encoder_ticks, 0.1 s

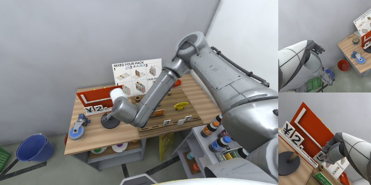R joints 86 29 -115 127 12 -92 122, 543 20 1092, 37 -6 -93, 91 22 35, 0, tips 17 41 134, 24 57 136, 7 56 135, -11 53 132. L joints -4 83 50 126 92 -100 30, 418 528 1415, 0 0 -100, -100 0 0, 104, tips 9 10 133, 25 -112 135, 7 -113 135, -11 -113 131. Torso joints 912. Base. Head -12 48. Camera 132 -15 1609, 65 -14 -75, -21 -98 0
3030,2381,737,3492,2186,998,3440,0,17,41,134,24,57,136,7,56,135,-11,53,132,2000,2989,2622,3484,3090,908,2390,104,9,10,133,25,-112,135,7,-113,135,-11,-113,131,912,0,0,2048,1911,2595

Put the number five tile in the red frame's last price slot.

3030,2379,737,3491,2186,998,3439,0,17,58,127,22,46,131,6,53,134,-11,50,131,1999,2989,2621,3482,3089,909,2389,104,9,10,133,25,-112,135,7,-113,135,-11,-113,131,912,0,0,2048,1912,2595
